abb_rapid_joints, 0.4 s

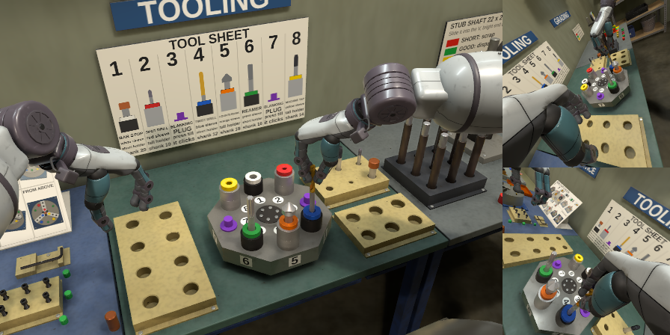R joints 111 49 -85 117 58 -62 45, 712 -72 220, 4 2 -100, 87 49 5, 0, tips 22 50 153, 33 69 155, 9 69 154. L joints 109 67 -78 99 105 -61 -31, 727 332 247, 0 1 -100, -53 85 0, 56, tips 21 -20 153, 34 -96 155, 9 -96 155. Torso joints 426. Base. Camera 64 318 766, 77 -29 -57, -37 -93 -4
T_ROB_R: MoveAbsJ [111.0,48.8,-85.2,117.2,58.2,-61.7,45.2], vmax, fine, tool0;
T_ROB_R: g_MoveTo 0.0;
T_ROB_R: Set_thumb [21.8,49.7,153.3];
T_ROB_R: Set_index [33.5,68.8,154.7];
T_ROB_R: Set_middle [9.1,69.5,154.4];
T_ROB_L: MoveAbsJ [109.1,67.5,-78.0,99.4,104.8,-61.4,-30.9], vmax, fine, tool0;
T_ROB_L: g_MoveTo 56.0;
T_ROB_L: Set_thumb [21.0,-20.0,153.3];
T_ROB_L: Set_index [34.0,-96.5,154.6];
T_ROB_L: Set_middle [8.5,-96.4,154.9];
Set_torso [425.8];
Set_base [0.0,0.0,0.0];

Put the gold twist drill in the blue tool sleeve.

T_ROB_R: MoveAbsJ [110.7,48.8,-85.2,117.2,57.8,-61.5,45.2], vmax, fine, tool0;
T_ROB_R: Set_thumb [21.7,56.4,151.0];
T_ROB_R: Set_index [32.4,64.8,153.3];
T_ROB_R: Set_middle [9.0,66.1,152.7];
T_ROB_L: Set_thumb [20.9,-20.3,153.3];
T_ROB_L: Set_index [34.0,-96.3,154.6];
T_ROB_L: Set_middle [8.5,-97.1,154.9];
Set_base [0.1,0.0,0.0];
